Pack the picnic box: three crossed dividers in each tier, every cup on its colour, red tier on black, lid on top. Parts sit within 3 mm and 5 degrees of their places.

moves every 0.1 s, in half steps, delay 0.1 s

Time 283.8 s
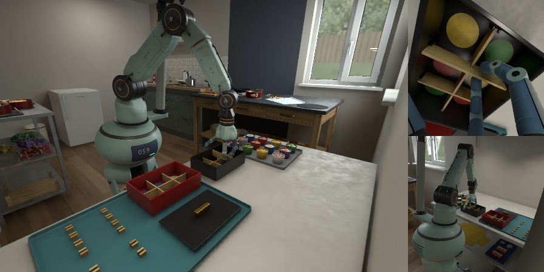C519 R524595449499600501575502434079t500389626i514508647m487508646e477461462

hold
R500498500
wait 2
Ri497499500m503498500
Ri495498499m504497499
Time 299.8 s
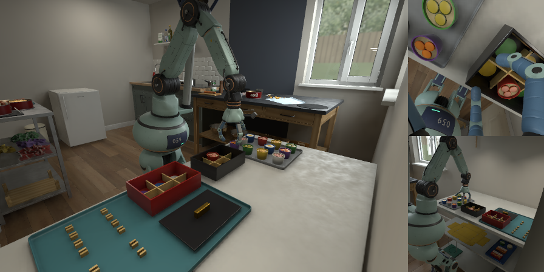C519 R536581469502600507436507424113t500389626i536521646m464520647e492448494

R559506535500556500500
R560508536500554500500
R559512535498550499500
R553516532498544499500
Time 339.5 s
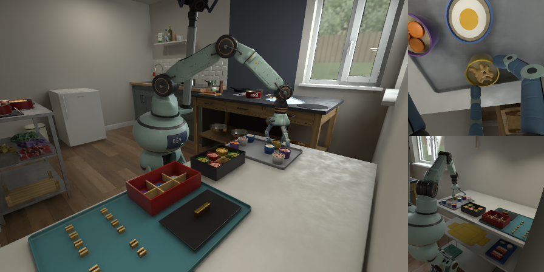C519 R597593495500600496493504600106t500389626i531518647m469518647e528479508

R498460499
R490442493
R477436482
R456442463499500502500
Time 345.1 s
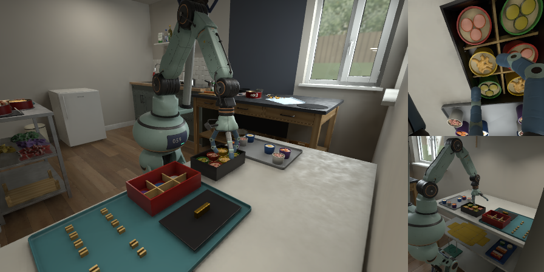C519 R524583437502600491492509599113t500389626i536521647m464521646e489452483

hold
R490492493502510501500t500526516i524514500m475514500
R479484483502520501500t500540520
R470484474501530498500t500534515
R464486469501538498500t500520506
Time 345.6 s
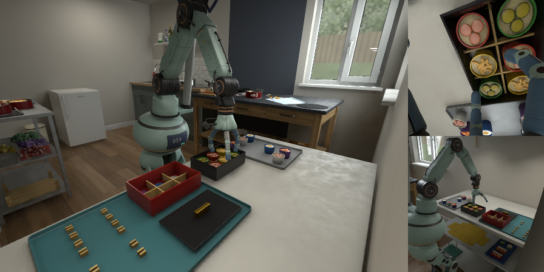C519 R522582435501600492500508600124t500411641i552530648m447530648e487452483

R457488464502548501500
R456492463502552501500
R457494466502554501500t500501500
R458494467502556501500
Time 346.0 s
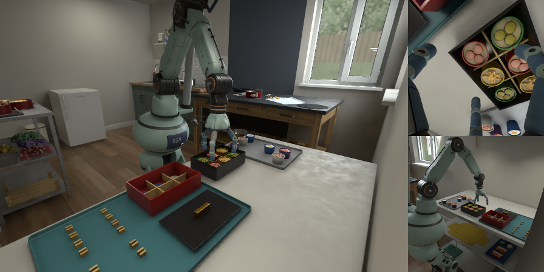C519 R513579428499600493534507594122t500430647i560534647m440535647e484451480

R460494467500556500500
R462496468501554498500
R462498468501554498500
R461498470503554499500
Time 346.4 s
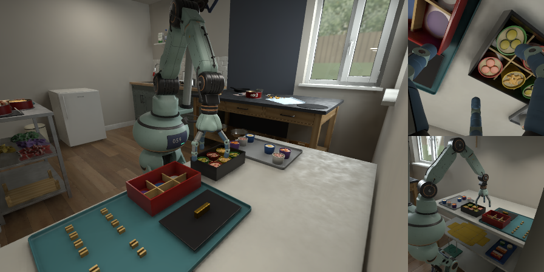C519 R505578420497600495570506571122t500431647i560534647m440535647e480452477

R462498468503554499500
R464498469500554500500
R464498469500554500500
R463498471501554498500
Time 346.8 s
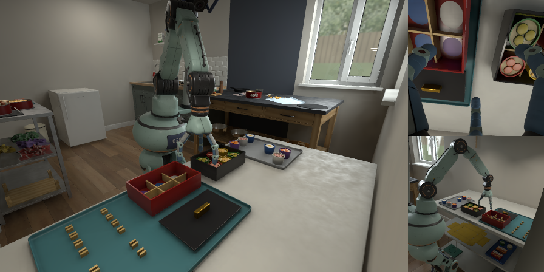C519 R496578414496600498593504537122t500431647i560534647m440535647e477454473

R462500468501556498500
R461502470501554498500
R460502467499554497500
R457502466499556497500
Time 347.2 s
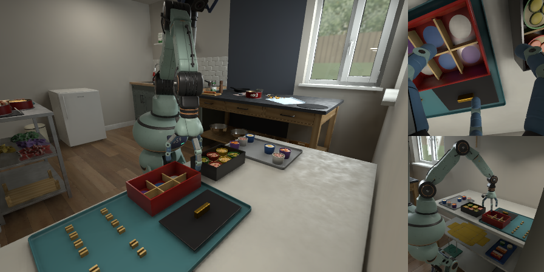C519 R488578407497600501600503496122t500431647i560534647m440535647e473456468

R455502465500554500500
R455506465500552500500
R457508464499548497500
R460512467499540497500
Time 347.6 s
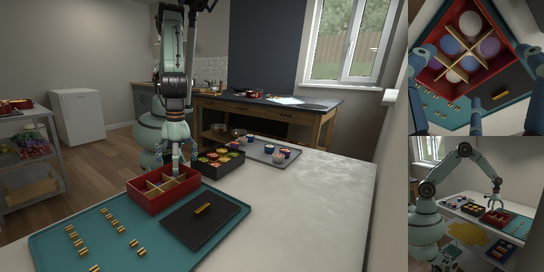C519 R479578399498600502589502455122t500431647i560534647m440535647e469459463

R471516477498530499500
R482522487498520499500
R492514494500510500500
hold
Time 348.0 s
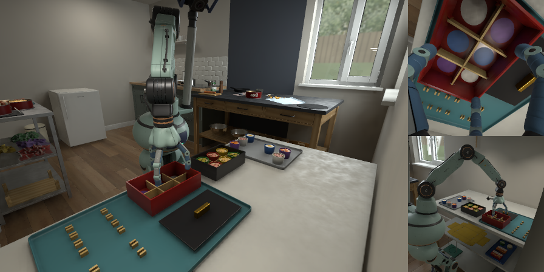C519 R472582394500600501576501435122t500431647i560534647m440535647e465463459

hold
R500500500
R501502498
R505510498
R510520498497500501500
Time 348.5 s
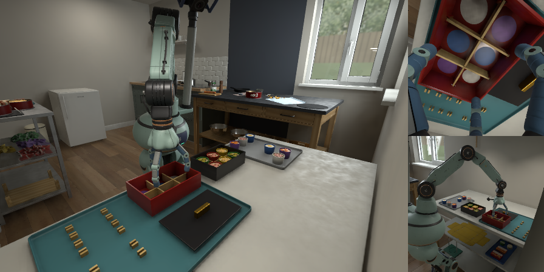C519 R472583393500600502575501434122t500431647i560534647m440535647e465464458

R510528498
R507534499
R503532499
R500524500
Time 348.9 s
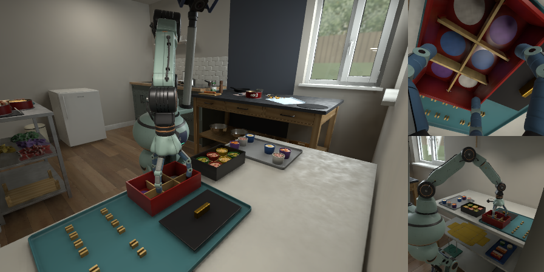C519 R474588393499600501575501434122t500431647i560534647m440535647e467467456

R500514500
hold
R500500500
hold
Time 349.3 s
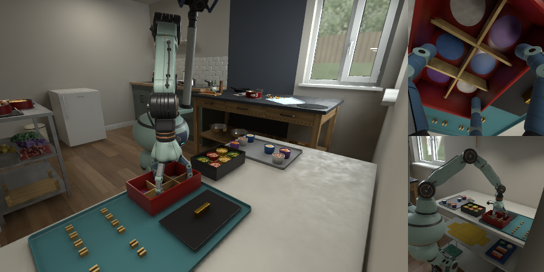C519 R474592393500600500575501434122t500431647i560534647m440535647e467469455

Rt500494500i506503500m495503500
Rt500487500i511507500m489506500
hold
hold
Rt500493498i503503499m497504499
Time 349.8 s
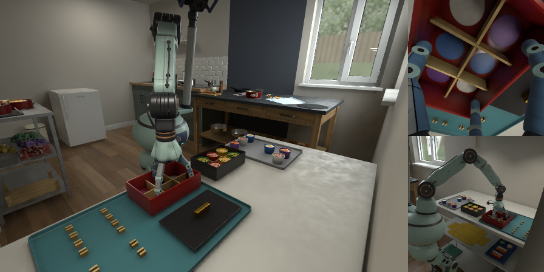C519 R474592393499600500575501434140t500424649i569538648m431538647e467469455

Rt500492497i503504498
Rt500491496i504504498m497505499
Rt500490496i504505498
Rt500489495i504506498m497506498
Rt500488495i504506497m497507497
Rt500487495i504507497
R500498500t500486494m496508496
R500486500t500485494i504508497
R500468500t500484493m496509496
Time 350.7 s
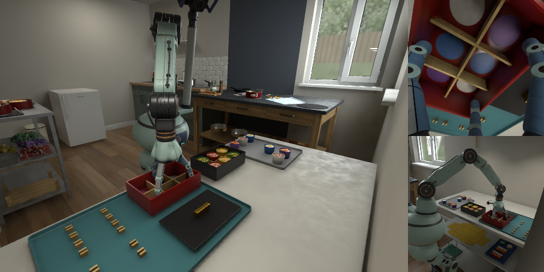C519 R474592393499600501575501434141t500423648i570538648m430538648e467469455

R503444504i505509496m495510496
R510430511i505510496
R528424529m495511496
R548428548i505511495
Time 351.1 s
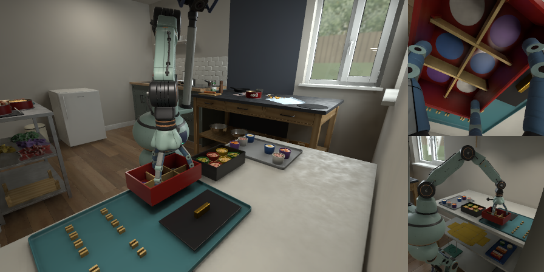C519 R475581394500600500575500434141t500423648i570538648m430538647e467462460

R561444563t500483493m494512496
R568458571i506511495m494512495
R574472573i506511495
R575480574i506512495m494513494
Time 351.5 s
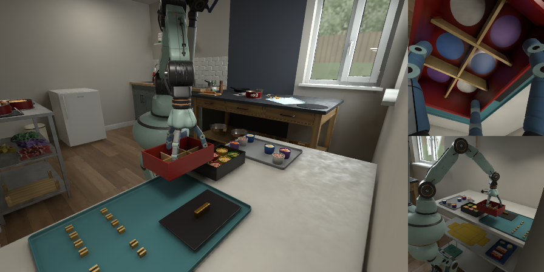C519 R487569407499600500575500434141t500424648i570539647m430539648e471452473

R576488577
R576494577m493513494
R575502579i506513494m493513494
R574508576
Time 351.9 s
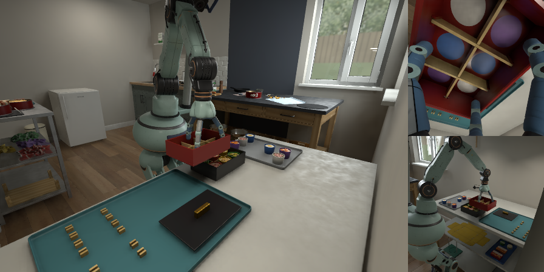C519 R503566424499600500575500434141t500425648i570539647m430539647e476446483

R567512568t500481492i507513494m492514493
R556518558
R540524541
R523526522i507513494
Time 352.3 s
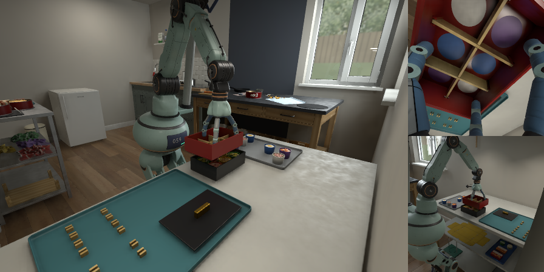C519 R517569439499600500575501434141t500426649i570540647m430540647e481445489

R509516509t500479491m492513493
R501504503
hold
R500498500t500478491i507513494
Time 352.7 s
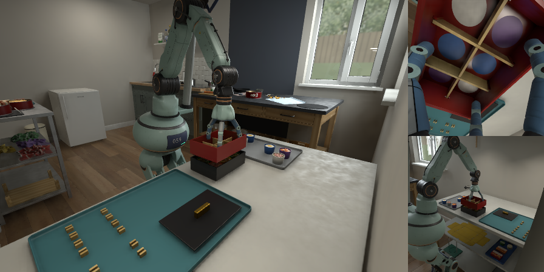C519 R520573442499600500575501434142t500426649i571541647m429541647e484447488

hold
R502506501504500502500
R502514501t500477490
R501514498501500503500
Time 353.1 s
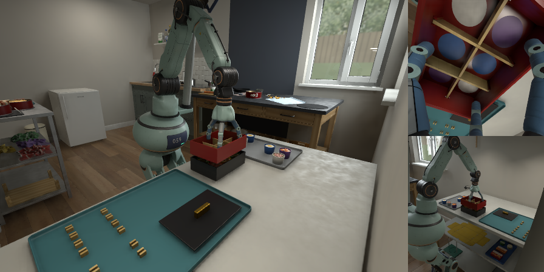C519 R521574442499600501575502434142t500426649i571541647m429541646e484447488

R500506500
R500504500
R500506500t500476490
R500506500m493513494
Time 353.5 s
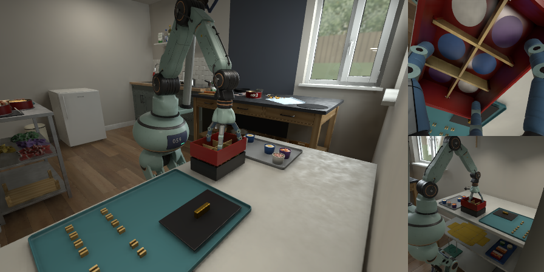C519 R521576442498600501575503434142t500426648i571541647m429541646e485449486

R500506500
R500504500t500476489i508514493
R500504500t500475489
hold
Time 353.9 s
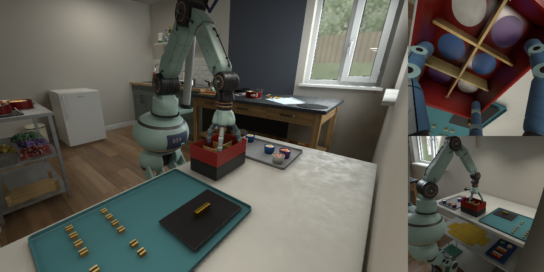C519 R521578442498600501575503434142t500426648i571540647m429541647e486449485

hold
Rt500488495i499505497m502504498
Rt500497497i491497499m510496499
Rt500499498i490495500m510495500
Rt500502499i495497500m505497500
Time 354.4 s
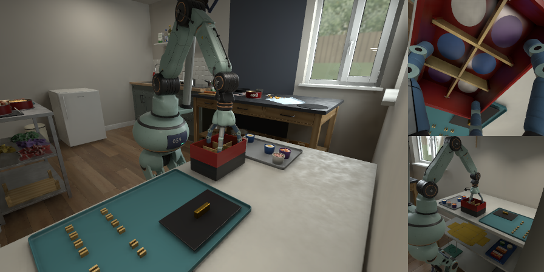C519 R521578442498600501575502434139t500425647i568539646m431539646e486450485

Rt500503500i497497500m503497500
Rm502498500
Rt500502500
Rt500500501i497499501m503499501
